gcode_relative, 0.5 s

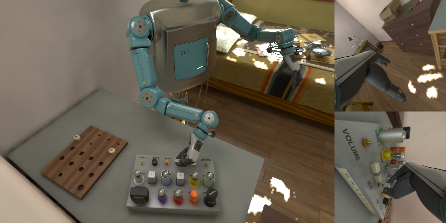R 483 -285 89, -36 -59 -72, 85 -53 0, 3, tips 15 35 124, 15 61 125, 7 45 63. L 397 423 205, 0 0 -100, -100 0 0, 96, tips 15 12 123, 21 -106 124, 4 -106 125. Base. Camera 862 -517 816, -64 32 -70, 47 88 -3

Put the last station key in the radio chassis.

T1 G91 G1 X0.1 Y2.3 Z-6.7 A-0.8 B-1.2 C0.5 S0.0
